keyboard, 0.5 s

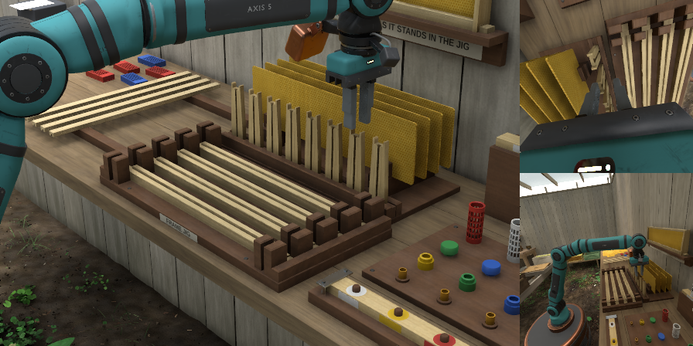R 155 550 1370, -1 100 0, -76 0 -65, 26. Base. Camera 1550, -1 43 90, 100 2 0

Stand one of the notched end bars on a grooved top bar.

> d16 f9 s8
